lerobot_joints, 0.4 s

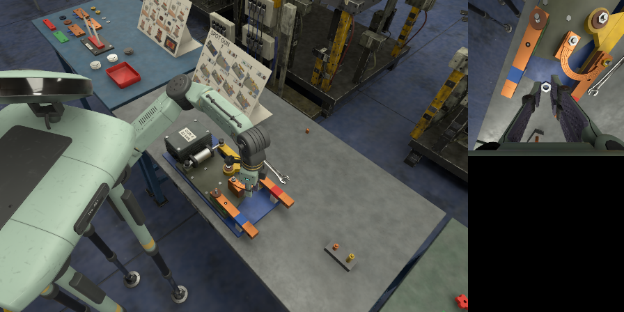R joints 29 114 77 97 -115 -98 -35, 291 -478 150, 1 -1 -100, 100 -9 1, 16. Torso joints 613. Base. Camera -237 -572 1005, 60 17 -79, 28 -96 0
{"j1.pos": 28.6, "j2.pos": 114.3, "j3.pos": 77.2, "j4.pos": 97.1, "j5.pos": -115.3, "j6.pos": -98.4, "j7.pos": -35.5, "grip.pos": 14, "t1.pos": 613.1, "forward.pos": 0.0, "left.pos": 0.0, "turn_left.pos": 0.0}

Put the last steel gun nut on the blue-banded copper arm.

{"j1.pos": 16.9, "j2.pos": 113.1, "j3.pos": 68.6, "j4.pos": 114.1, "j5.pos": -120.3, "j6.pos": -98.3, "j7.pos": -71.9, "grip.pos": 6, "t1.pos": 613.9, "forward.pos": 0.0, "left.pos": -0.1, "turn_left.pos": 0.0}
